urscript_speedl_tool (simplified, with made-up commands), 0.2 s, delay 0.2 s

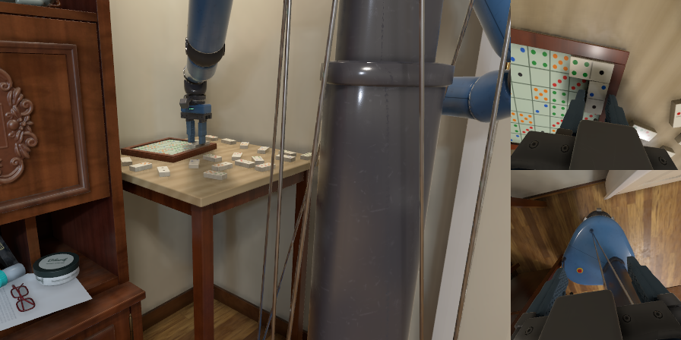R 347 279 883, 0 100 0, 77 0 -64, 94. L -197 255 1322, 0 100 0, 89 0 -46, 34. Base. Camera 1078, 1 26 96, 100 -2 0

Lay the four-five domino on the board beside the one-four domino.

right: speedl(in_tool([0.000, 0.000, -0.004, 0.00, 0.00, 0.00]), a=5)
right: rq_move(0)
left: speedl(in_tool([0.000, 0.000, -0.004, 0.00, 0.00, 0.00]), a=5)
left: rq_move(162)
set_base([0.000, 0.000, 0.00])
